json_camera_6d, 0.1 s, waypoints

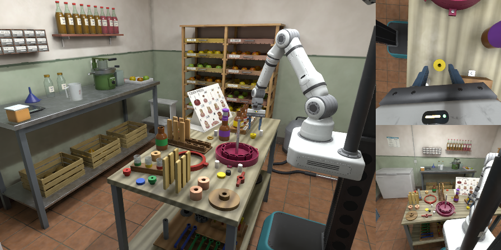R 431 19 1567, -8 99 9, -96 -11 27, 50. Base. Camera 647, 0 -93 -35
{"arm": {"position": [0.431, 0.019, 1.567], "rotation": [-0.275, 0.069, -0.959, -0.958, -0.106, 0.267], "gripper": 0.050}, "base": [0.000, 0.000, 0.000]}

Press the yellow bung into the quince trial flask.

{"arm": {"position": [0.431, 0.020, 1.566], "rotation": [-0.277, 0.069, -0.958, -0.957, -0.107, 0.269], "gripper": 0.050}, "base": [0.000, 0.000, 0.000]}
